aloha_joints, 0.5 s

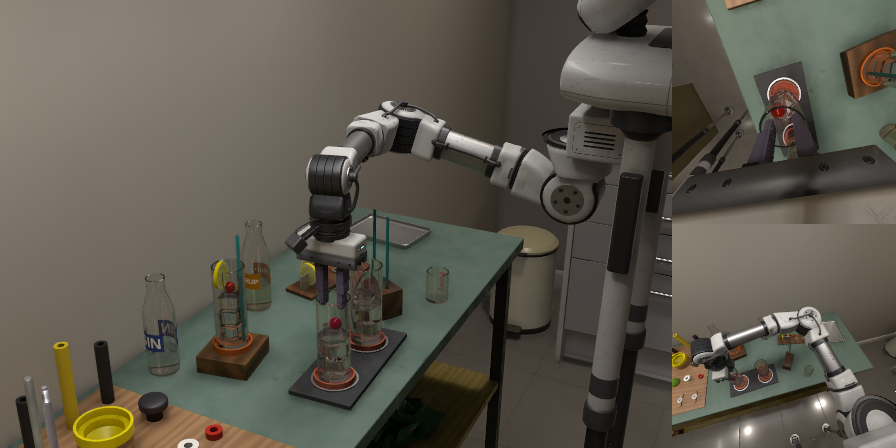R joints -3 105 -86 99 -74 91 12, 540 410 1023, -1 0 -100, 100 0 -1, 24. Torso joints 653. Base. Camera -78 1536 1701, 44 -81 -39, -88 -47 -1
[-0.044, 1.829, -1.500, 1.729, -1.293, 1.593, 0.215, 0.22, 0.653, 0.000, 0.000, 0.000]

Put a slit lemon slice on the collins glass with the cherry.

[0.127, 1.829, -1.385, 1.751, -1.249, 1.663, -0.115, 0.26, 0.653, 0.000, 0.000, 0.000]
